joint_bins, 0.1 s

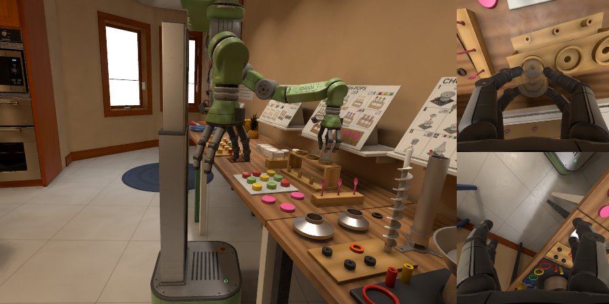R joints 92 -19 82 51 116 153 -21, 67 -603 237, 0 0 -100, 71 70 0, 126, tips 18 -74 147, 18 74 147, -18 74 147, -18 -74 147. L joints -37 52 -1 49 137 123 85, 557 -159 178, 0 0 -100, -2 100 0, 31, tips 19 23 146, 18 -24 146, -18 -23 146, -18 23 146. Torso joints 791. Base. Camera 18 -1222 415, 9 97 -24, 100 -8 5

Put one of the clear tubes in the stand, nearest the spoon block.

128 128 128 128 128 128 128 255 128 128 128 128 128 128 128 128 128 128 128 128 128 128 128 128 128 128 128 33 128 130 128 128 124 129 128 124 129 128 131 129 128 128 128 128
